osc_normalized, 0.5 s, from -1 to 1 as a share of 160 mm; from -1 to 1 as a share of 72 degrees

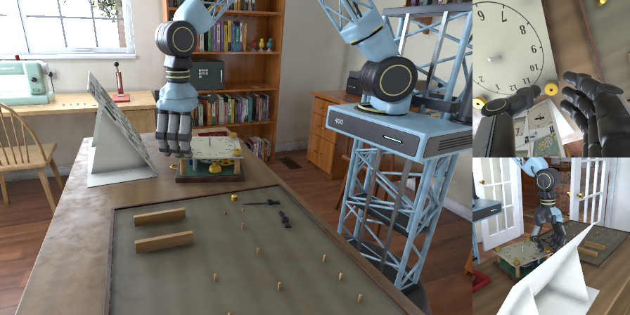R 692 -109 106, 0 -1 -100, 60 80 -1, 38, tips 0 -31 176, 30 29 178, 0 30 179, -30 29 178. Base. Camera 912 663 396, -42 -83 -38, -89 45 2

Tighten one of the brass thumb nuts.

[-0.001, 0.001, -0.003, 0.002, -0.002, 0.724, 0.51, 0.000, 0.000, 0.000, 0.000, 0.000, 0.000, 0.000, 0.000, 0.000, 0.000, 0.000, 0.000, 0.000, 0.000, 0.000]
